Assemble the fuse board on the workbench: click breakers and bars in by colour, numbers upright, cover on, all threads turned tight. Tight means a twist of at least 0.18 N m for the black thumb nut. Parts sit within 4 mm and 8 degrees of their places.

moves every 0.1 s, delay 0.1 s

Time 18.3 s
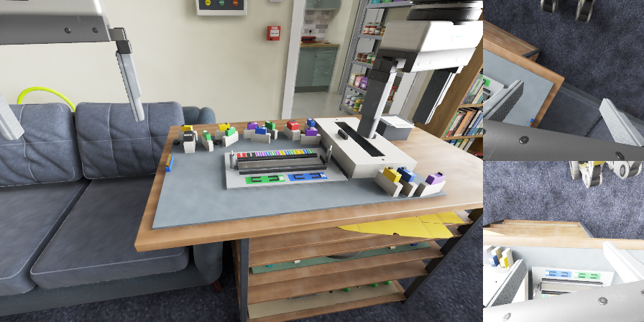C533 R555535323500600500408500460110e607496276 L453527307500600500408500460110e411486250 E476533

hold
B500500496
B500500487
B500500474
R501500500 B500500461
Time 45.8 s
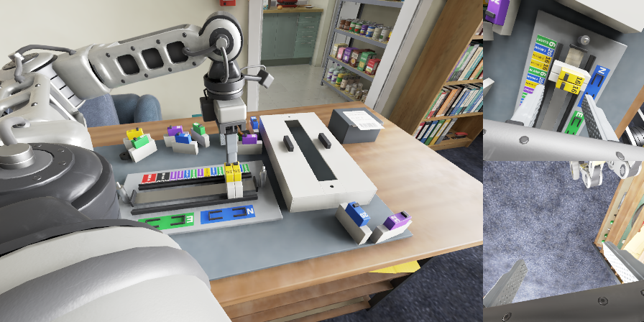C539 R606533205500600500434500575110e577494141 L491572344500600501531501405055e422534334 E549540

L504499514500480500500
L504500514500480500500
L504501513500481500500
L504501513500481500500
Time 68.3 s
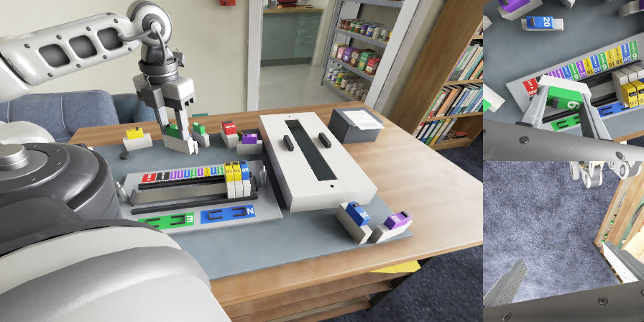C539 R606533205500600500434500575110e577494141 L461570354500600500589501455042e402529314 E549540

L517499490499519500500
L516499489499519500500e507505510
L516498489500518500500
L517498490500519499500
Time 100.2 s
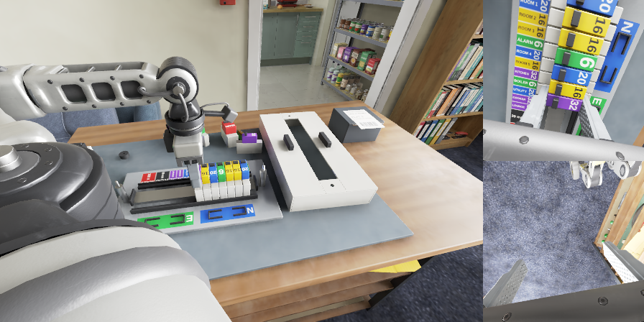C540 R606532205500600500434500575110e577494141 L473587337500600500516500401042e404532317 E549540

hold
L500497501501500500513
hold
hold
hold
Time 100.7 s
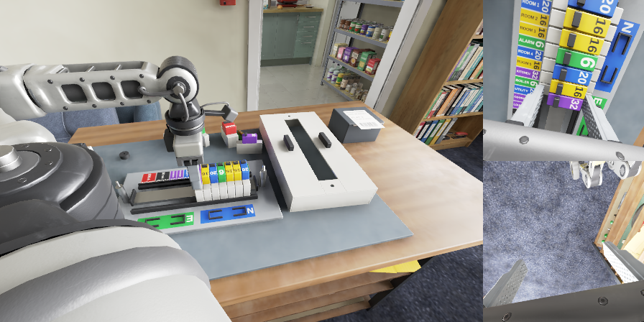C539 R606532205500600500434500575110e577494141 L473587338500600501516501401055e404532317 E549540

L500496499
L500489499
L500479500499499500500
L498469501500497500500
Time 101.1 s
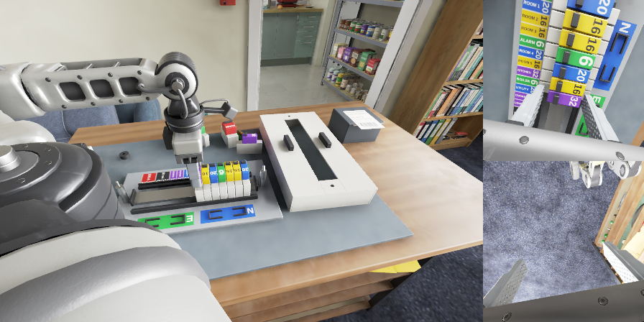C539 R606532205500600500434500575110e577494141 L473586338500600501516501401055e404532317 E549540

L495468501500492500500e501503501
L492475501500487500500e499504498
L490485502500483500500e497503496
L488493502500481500500
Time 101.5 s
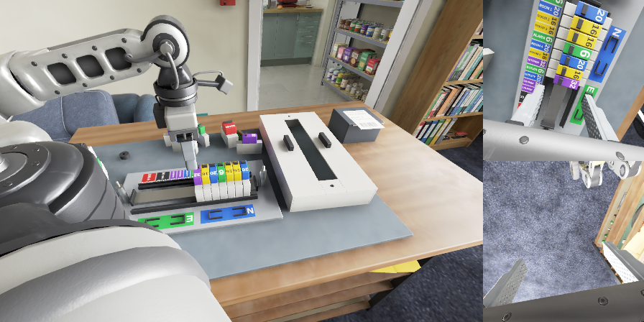C539 R606532205500600500434500575110e577494141 L471572338500600501527501404055e404533317 E549540

L488498502499481500500
L488500502499481500500
L488501502500481500500
L488502502501481500500
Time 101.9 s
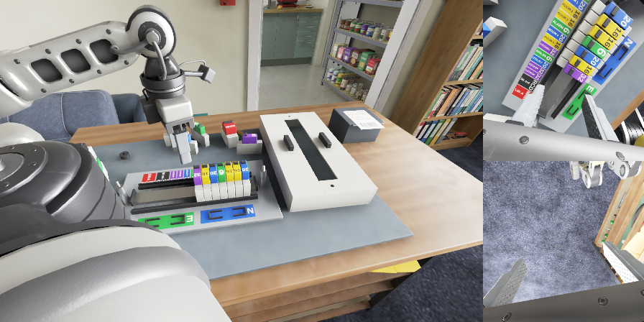C539 R606532205500600500434500575110e577494141 L466571339500600500553500415055e401533313 E549540

L488502502500481501500
L488502502500481501500
L488502503500481500500
L488503502500481500500e494503490
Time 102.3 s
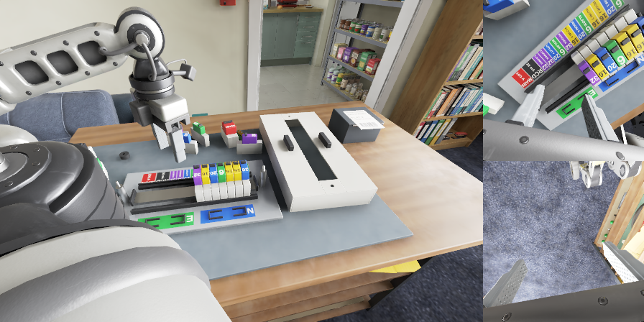C539 R606532205500600500434500575110e577494141 L461571340500600501575501433055e398533308 E549540

L488503502500480500500
L489503503500481500500
L488502503500481500500
L488502502500481500500
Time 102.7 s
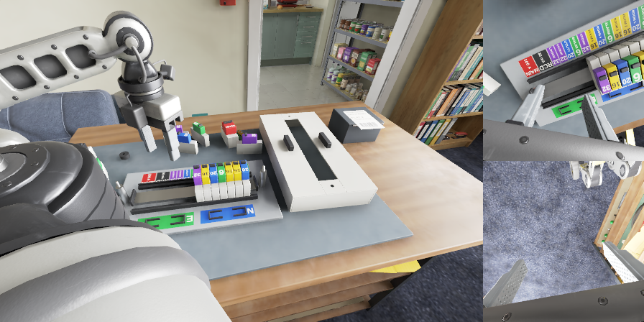C539 R606532205500600500434500575110e577494141 L456573341500600500591500457055e396533304 E549540

L488502502500481500500
L488503502500481500500
L488503502500481500500e496501490
L488503502500481500500e497503492
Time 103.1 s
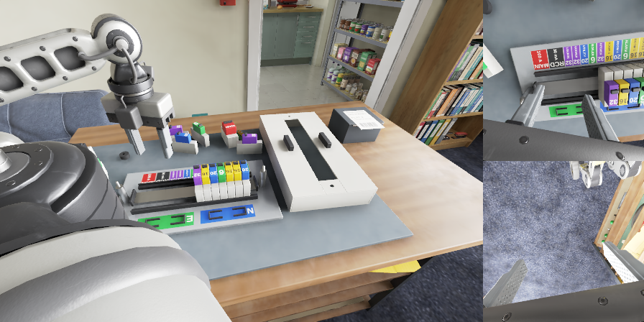C539 R606532205500600500434500575110e577494141 L451574342500600500599500485055e394532299 E549540

L488502502500481500500
L489502502500481500500
L488503502500481500503
L488503503500481500500
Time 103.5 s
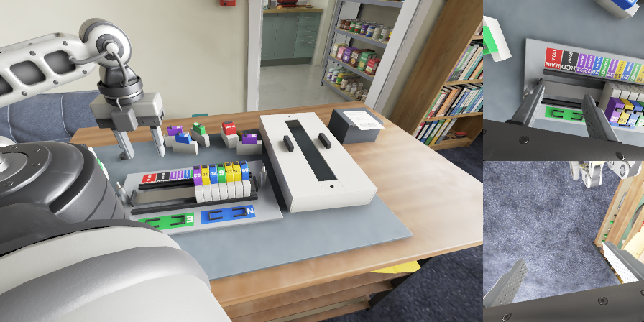C539 R606533205500600500434500575110e577494141 L446575343500600500599500513055e393533295 E549540

L488503502500481500500
L489502502500481500500
L488502502500481500500e497502491
L488503502500481500500e499502494
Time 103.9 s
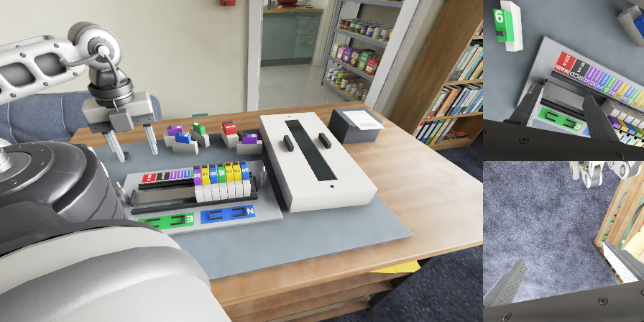C539 R606533205500600500434500575110e577494141 L441576344500600500591500541058e392532292 E549540

L488503502500481500500e499501494
L488502502500481500500
L488502502500481500500
L488503502500481500500
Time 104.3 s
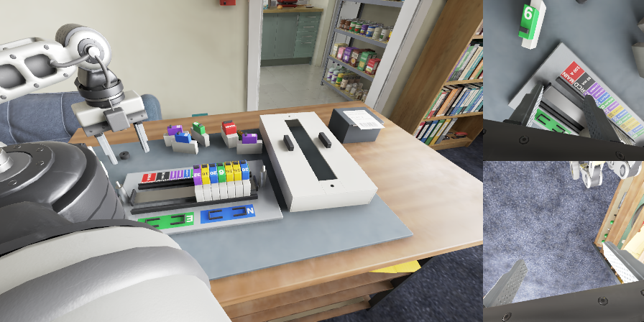C539 R606532205500600500434500575110e577494141 L436577344500600500576500565058e391532289 E549540

L488503503500481501500
L488502503500481501500e499501496
L489502502500481500500
L489503502501481500500
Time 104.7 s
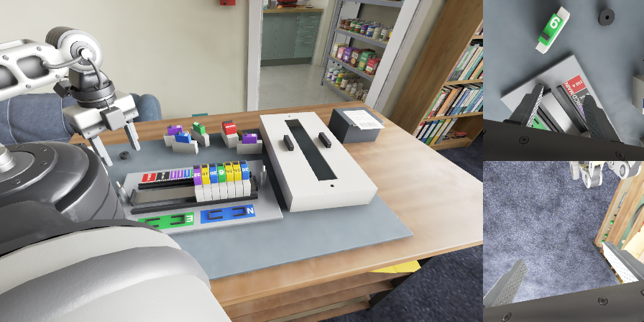C539 R606532205500600500434500575110e577494141 L430578346499600500555500584058e390531286 E549540

L488503502501481500500
L488502502500481500500
L488502502500481500500e499501495
L488503502500481500500e499502495
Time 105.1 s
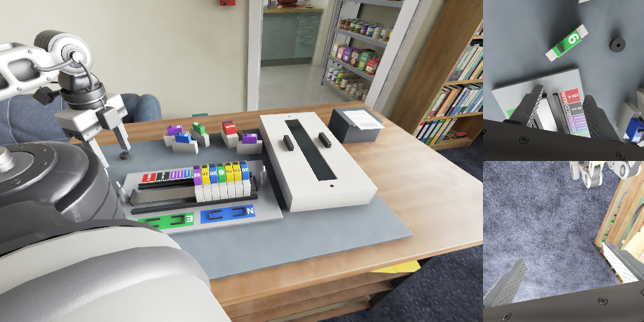C539 R606532205500600500434500575110e577494141 L425579346500600501529500596058e390530284 E549540

L488503502500481500500e499501495
L488502502500481500500e500498497
L488502503500481500500e500498498
L488502503500481500500e500501499
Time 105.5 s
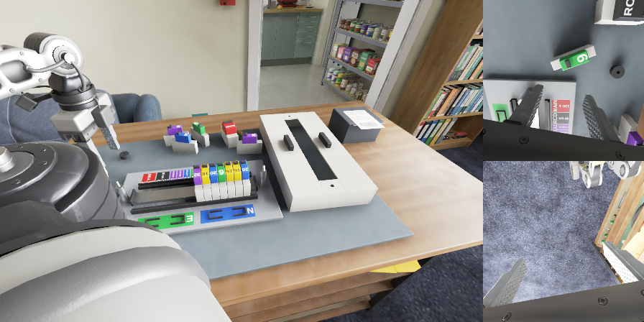C539 R606532205500600500434500575110e577494141 L420580347500600500500500600058e390530282 E549540

L488503502500481500500
L488503501500481500500
L488502502500481500500
L489502502500481500500
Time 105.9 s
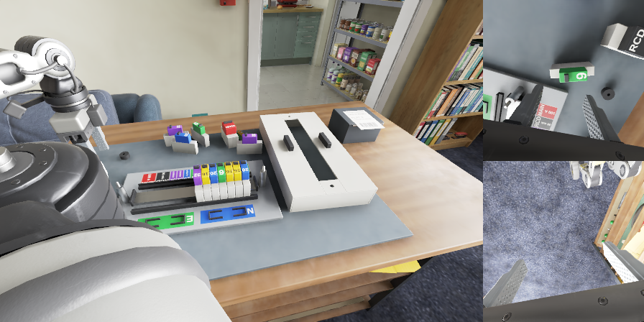C539 R606532205500600500434500575110e577494141 L415581348500600500472500596058e390531281 E549540

L490503502500483500500
L492502502500486500500e500502500
L495501501500491500500
hold
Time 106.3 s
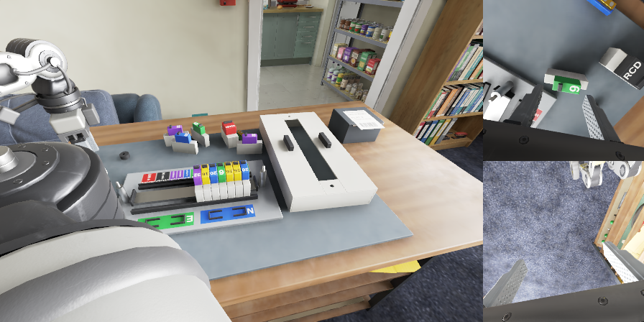C539 R606532205500600500434500575110e577494141 L411582349500600500449500586058e390530280 E549540

L499500500
hold
hold
L500505500
L500512500500501500500
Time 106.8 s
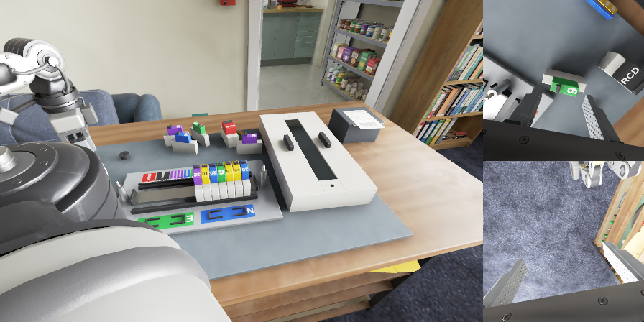C539 R606532205500600500434500575110e577494141 L410582349500600500446500584058e390530280 E549540

L500517500
L500519501500501500500
L500516501500501500500
L499512501500501500500
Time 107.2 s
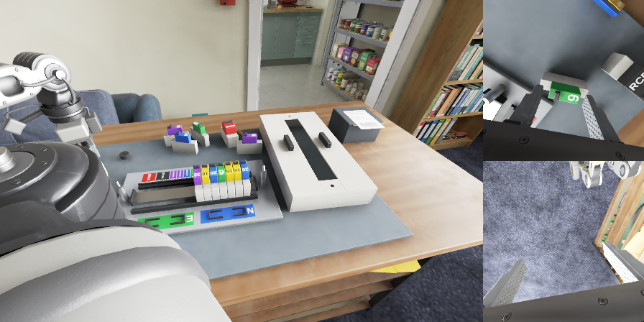C539 R606532205500600500434500575110e577494141 L410589349500600500447500585058e390531280 E549540

L499506500
hold
hold
L500500500500500500471
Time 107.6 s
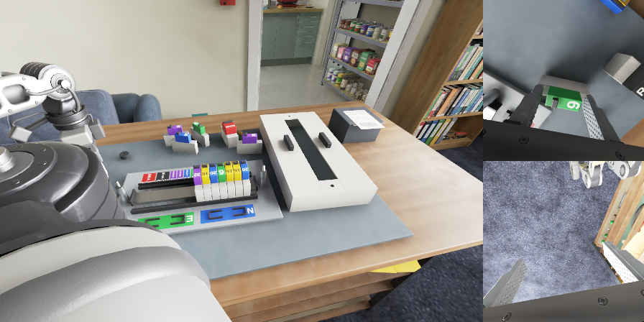C539 R606532205500600500434500575110e577494141 L410592349500600500448500585058e390532280 E549540

hold
hold
hold
L501499500
L502494500500502500500e500502500
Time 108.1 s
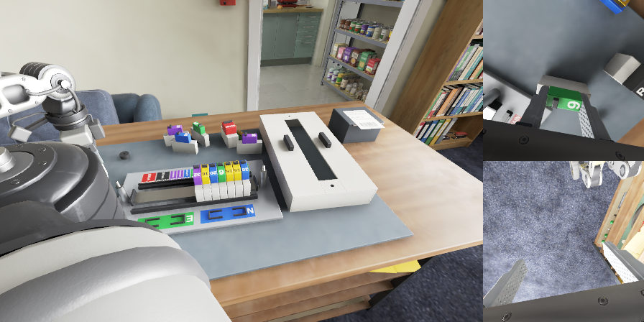C539 R606532205500600500434500575110e577494141 L410592349500600500448500585042e390532280 E549540

L503487499500505500500e500502500
L506483498500511500500
L509482498500516500500
L510484498500519500500
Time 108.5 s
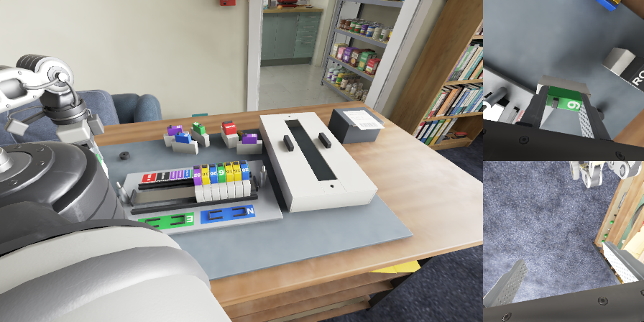C539 R606533205500600500434500575110e577494141 L411588349500600500455500589042e390532280 E549540

L511486498500519500500
L511487498500519500500
L511487497500519500500e501500504
L511487497500519500500e500503502
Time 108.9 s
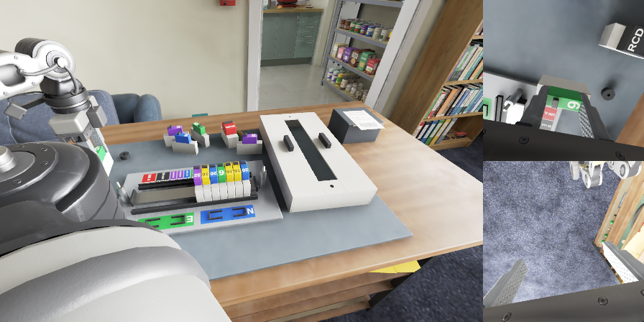C539 R606533205500600500434500575110e577494141 L416581348500600500482500598042e390530281 E549540

L510487497500519500500
L511487498500519500500
L511488498500519500500
L511489498499519500500
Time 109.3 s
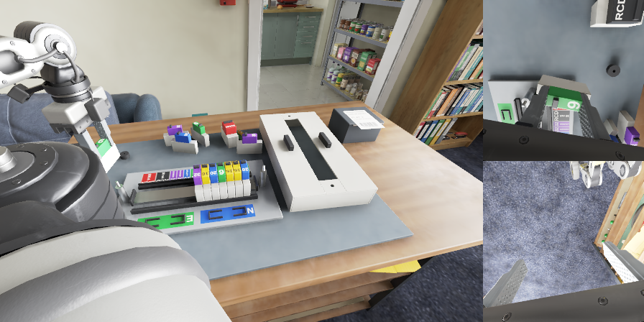C539 R606532205500600500434500575110e577494141 L420575347500600501510499599042e390530282 E549540

L511491497499519500500
L511493498500519500500
L510495498500519500500e500504504
L510496498500519499500
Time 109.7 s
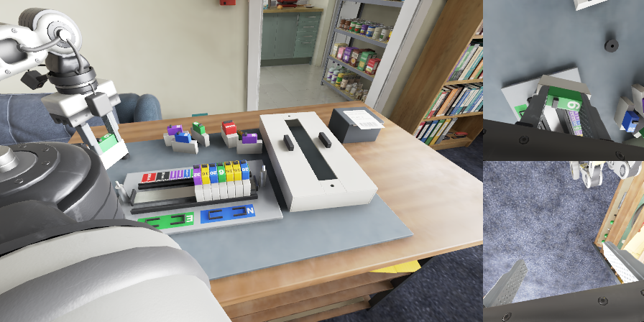C539 R606532205500600500434500575110e577494141 L425572346500600500538500593042e390529284 E549540

L511498498500519499500e501495503
L511499497500519500500e501488501
L511499497500519500500
L511498497500518500500
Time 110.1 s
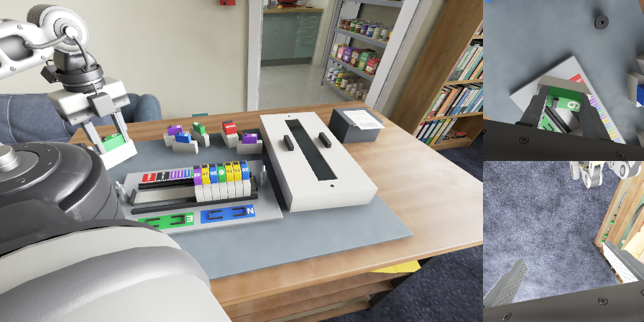C539 R606532205500600500434500575110e577494141 L430571345500600500563500578042e391528286 E549540

L511499498500518500500
L511499498500519500500
L511499497500519500500
L510499497500519500500e501505506
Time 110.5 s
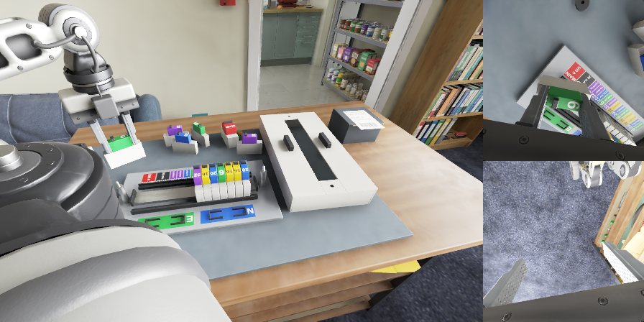C539 R606532205500600500434500575110e577494141 L434570344500600500579500561042e391527288 E549540

L510499497500519500500e501505506
L511499498500519500500e502493505
L511499498500519500500e502490504
L511499498500519500500e501494504
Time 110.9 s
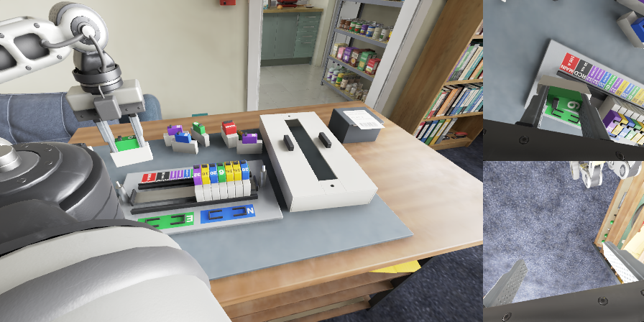C540 R606532205500600500434500575110e577494141 L439570343500600500595500532042e392527290 E549540

L511499498500519499500e501500505
L511499498500519499500e502502507
L511499497500519500500e502503508
L511499497500519500500e502503508
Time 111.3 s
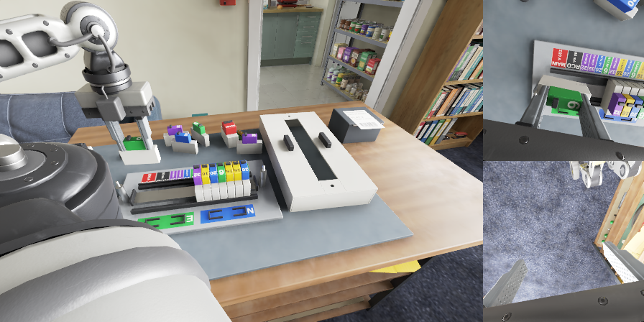C539 R606532205500600500434500575110e577494141 L444569342500600500600500504042e392526292 E549540

L510499497500519500500
L511499498500519500500
L511499498500519500500
L511499497500519500500
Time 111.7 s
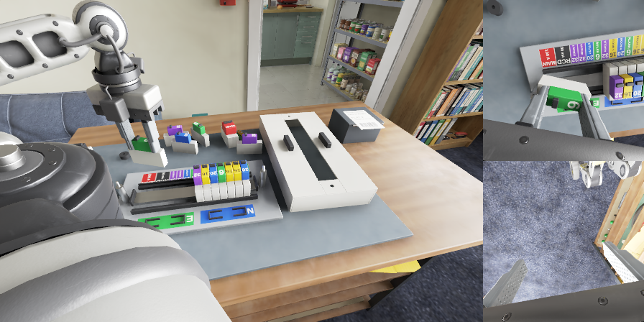C539 R606532205500600500434500575110e577494141 L448569341500600500597500476042e393527296 E549540

L510499497500519500500
L510498498500518500500
L511499498500519500500
L511499498500519500500e504505511
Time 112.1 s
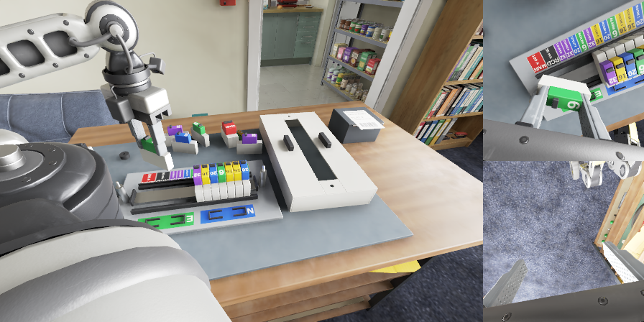C539 R606532205500600500434500575110e577494141 L453569340500600500586500450042e395527300 E549540

L511499497500519500500
L511499497500519500500
L511499498500519500500
L511499498500519500500
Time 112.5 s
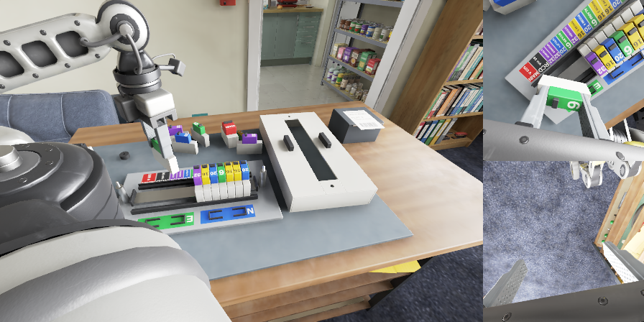C539 R606532205500600500434500575110e577494141 L458569339500600500569500427042e396529304 E549540

L511500498500519500500
L510501497500519500500
L511501497500519499500
L511501498500518499500
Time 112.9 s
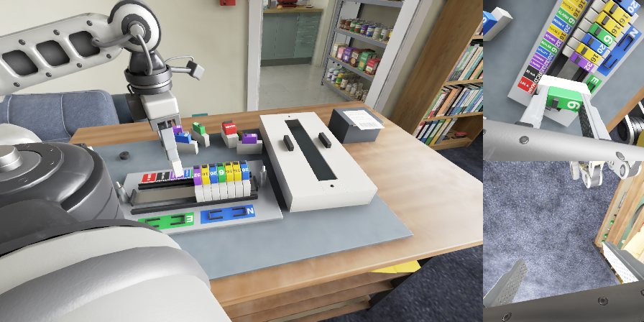C539 R606532205500600500434500575110e577494141 L462569338499600500545500411042e398529308 E549540

L510501498500518500500
L508502498500515500500
L506502498500511500500e505504507
L503501499500506500500
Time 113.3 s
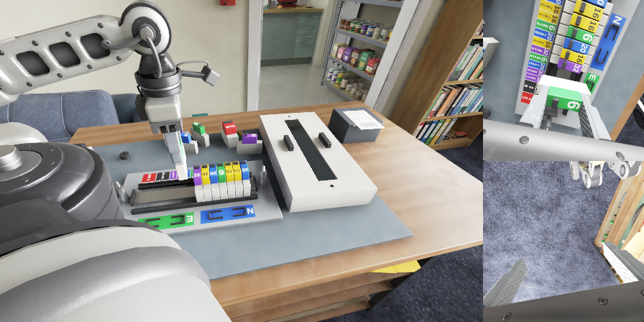C539 R606532205500600500434500575110e577494141 L466569337500600500521500402042e400529312 E549540

hold
hold
L501507500
L502515501
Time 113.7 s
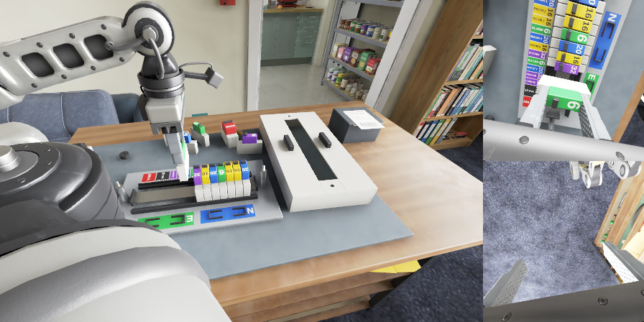C539 R606532205500600500434500575110e577494141 L467569337500600500516500401042e401530313 E549540

L503524501
L503530500
L502530500
L502525500
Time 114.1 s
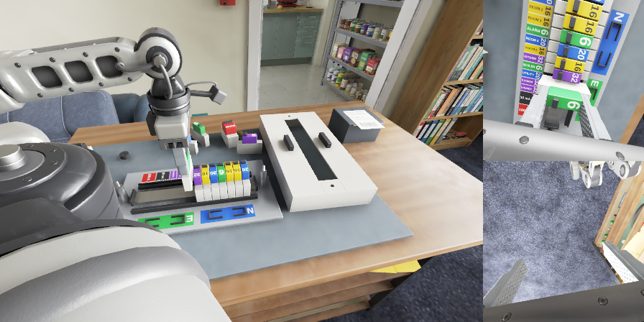C539 R606532205500600500434500575110e577494141 L468579337500600500516500401042e401529312 E549540

L501518500
L501513500
L500511500
L500512500
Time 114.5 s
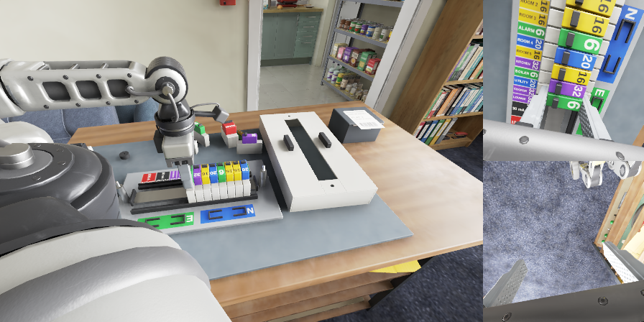C539 R606532205500600500434500575110e577494141 L469587337500600500516500401042e401528313 E549540

L500516500
L500519500
L500515500
L500509500
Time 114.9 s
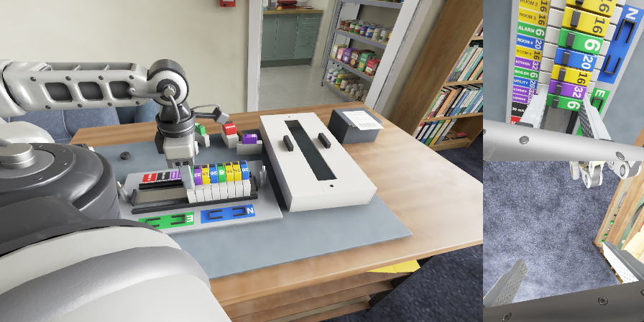C539 R606533205500600500434500575110e577494142 L469588338500600500516500401042e401528314 E549540

L500503500
L500497500e499503499
L500496500e499502499
Le500501500
